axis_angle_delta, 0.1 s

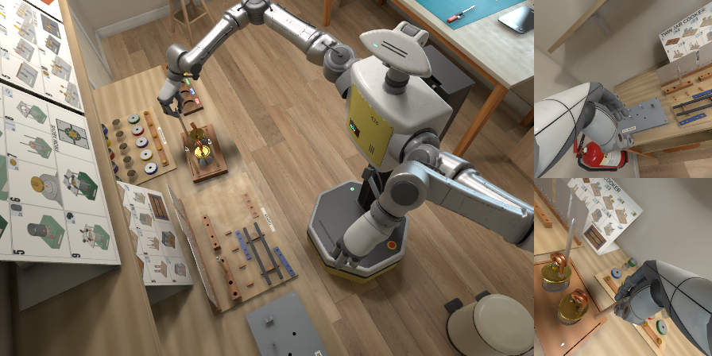R 671 -509 1030, -2 -1 -100, 94 35 -2, 3, tips 17 39 134, 25 60 135, 6 56 135, -11 44 66. L 426 361 1255, 0 0 -100, -96 -26 0, 35, tips 14 -25 134, 26 -77 136, 7 -77 135, -11 -43 71. Base. Camera 660 554 2061, -15 -50 -85, -90 42 -8

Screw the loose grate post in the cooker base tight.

right position: 0.1 0.1 0.1; rotation: 0.00 -0.05 -1.00 20.6; gripper: 0.0; thumb: 0.1 1.2 -0.4; index: -0.2 -0.8 -0.3; middle: 0.0 -0.5 -0.3; ring: 0.0 0.0 -0.3
left position: 0.0 0.0 0.0; gripper: 3.5; thumb: -0.1 0.0 0.0; index: 0.0 0.1 0.0; ring: 0.0 0.0 0.0
base: 0.0 0.0 0.0
